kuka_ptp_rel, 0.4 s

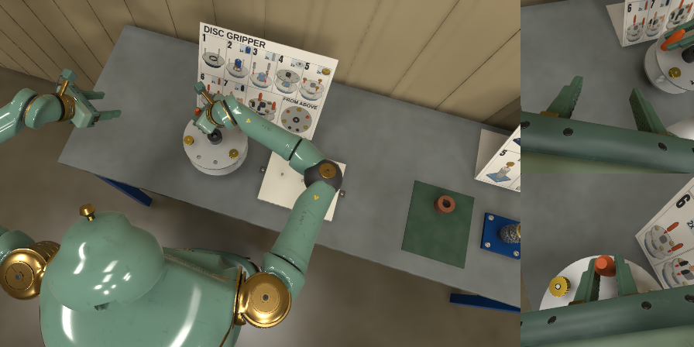R joints 87 25 -87 90 -113 59 -17, 552 18 1010, 25 57 -78, 91 -41 0, 21. L joints 113 71 -103 119 -106 59 -5, 506 251 1109, 50 -41 -76, -63 -78 0, 66. Torso joints 351. Base. Camera 106 -219 2007, 28 3 -96, 13 -99 1

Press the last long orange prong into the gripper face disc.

R: PTP_REL {A1 -0.24, A2 0.18, A3 0.11, A4 0.16, A5 -0.07, A6 -0.39, A7 0.01}
R: GRIP(37.8)
L: PTP_REL {A1 -0.06, A2 0.02, A3 -0.02, A4 -0.04, A5 0.03, A6 -0.06, A7 -0.05}
